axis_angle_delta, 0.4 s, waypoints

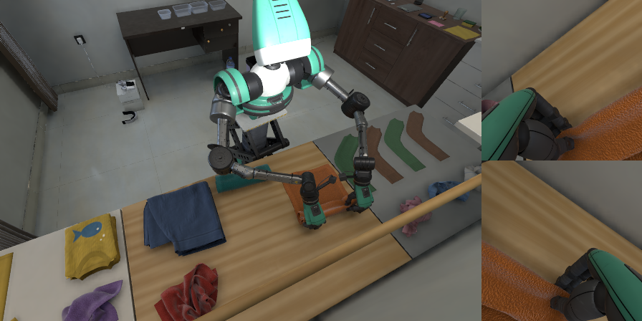R 603 -125 834, -11 11 -99, 98 -16 -12, 3, tips 14 35 125, 21 54 126, 3 52 127, -13 48 123, -28 49 109. L 640 51 836, -13 -7 -99, -98 17 12, 4, tips 15 -32 125, 22 -52 126, 1 -50 126, -13 -48 122, -27 -49 109. Base. Camera 767 -583 1738, -52 31 -80, 51 86 1

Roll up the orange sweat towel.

right position: -1.2 0.3 2.3; rotation: -0.16 -0.99 -0.03 14.6; gripper: 0.0; thumb: 0.5 3.9 -1.9; index: -0.2 -2.2 -1.1; middle: 0.2 -1.5 -0.8; ring: 0.0 -0.1 -0.1; little: 0.0 0.0 0.0
left position: -1.3 0.4 2.4; rotation: -0.18 -0.98 0.03 14.9; gripper: 0.0; thumb: 0.5 -4.1 -1.9; index: -0.4 2.3 -1.1; middle: 0.3 1.1 -0.6; ring: 0.0 0.1 -0.1; little: 0.0 0.0 0.0
base: 0.0 0.0 0.0
